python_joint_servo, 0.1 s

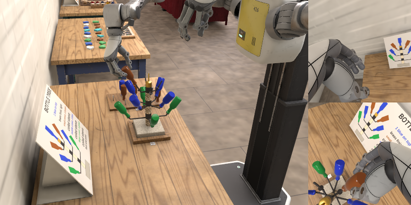R joints 91 35 -84 81 104 -65 34, 671 8 1088, -50 -2 -86, 73 53 -44, 26, tips 15 28 134, 26 69 135, 6 71 135, -12 46 60. L joints 104 102 -75 110 -90 80 -119, 529 383 1345, 7 -16 -99, -91 -42 0, 39, tips 14 -23 134, 26 -78 136, 7 -78 136, -11 -43 71. Torso joints 816. Base. Camera 825 1168 1577, -20 -85 -48, -97 22 1
right.servo_j([1.594, 0.605, -1.458, 1.414, 1.818, -1.130, 0.601])
right.gripper.move(0.026)
right.move_thumb(0.015, 0.028, 0.134)
right.move_index(0.026, 0.069, 0.135)
right.move_middle(0.006, 0.071, 0.135)
right.move_ring(-0.012, 0.046, 0.060)
left.servo_j([1.809, 1.776, -1.315, 1.918, -1.564, 1.388, -2.081])
left.gripper.move(0.039)
left.move_thumb(0.014, -0.023, 0.134)
left.move_index(0.026, -0.078, 0.136)
left.move_middle(0.007, -0.078, 0.136)
left.move_ring(-0.011, -0.043, 0.071)
torso.move(0.816)
base.move(0.000, 0.000, 0.000)

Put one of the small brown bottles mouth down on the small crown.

right.servo_j([1.571, 0.616, -1.473, 1.465, 1.786, -1.098, 0.635])
right.gripper.move(0.011)
right.move_thumb(0.014, 0.039, 0.132)
right.move_index(0.026, 0.063, 0.133)
right.move_middle(0.007, 0.066, 0.134)
left.move_ring(-0.011, -0.044, 0.071)
